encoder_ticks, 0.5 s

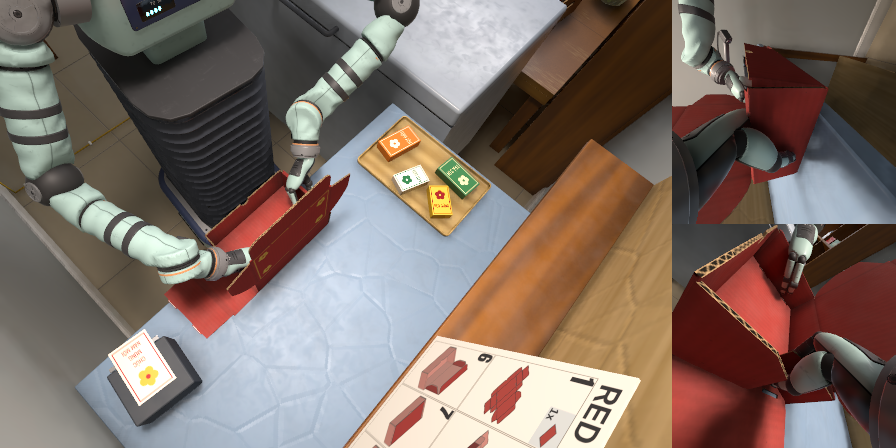R joints 23 28 -18 88 83 -72 -46, 491 -166 16, 26 4 -96, 23 97 11, 0, tips 11 33 104, 18 42 106, 4 41 105. L joints 67 39 -102 106 2 -51 60, 442 34 25, 63 8 -77, -19 98 -6, 6, tips 10 -34 103, 18 -55 106, 4 -51 101. Torso joints 267. Base. Camera 727 -235 903, -22 30 -93, 65 75 9
2309,2370,1843,3048,2989,1231,1527,0,11,33,104,18,42,106,4,41,105,2808,2497,890,3258,2076,1468,2726,6,10,-34,103,18,-55,106,4,-51,101,267,0,0,2048

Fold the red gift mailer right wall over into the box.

2311,2363,1840,3027,2988,1236,1509,0,17,65,87,15,21,94,4,32,99,2790,2481,890,3226,2048,1482,2728,0,13,-36,103,18,-49,105,3,-56,105,265,0,0,2048
